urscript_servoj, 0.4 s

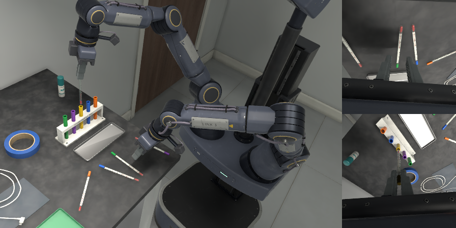R joints 27 25 34 51 -38 97 18, 521 -411 260, 15 -7 -99, 41 91 0, 7. L joints -24 46 26 83 -37 52 -21, 476 -141 80, 20 -30 -93, 98 14 17, 28. Torso joints 356. Camera 1000 325 907, -61 -43 -67, -69 71 17
servoj([0.4694, 0.4326, 0.6021, 0.8988, -0.6716, 1.6973, 0.3226]) # right
rq_move(239) # right
servoj([-0.4197, 0.8088, 0.4559, 1.4516, -0.6429, 0.9022, -0.3716]) # left
rq_move(190) # left
set_torso([0.356])

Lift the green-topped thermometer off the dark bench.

servoj([0.4712, 0.4354, 0.6003, 0.9013, -0.6727, 1.6939, 0.3214]) # right
rq_move(255) # right
servoj([-0.4280, 0.8306, 0.4496, 1.4365, -0.6488, 0.8974, -0.3677]) # left
rq_move(213) # left
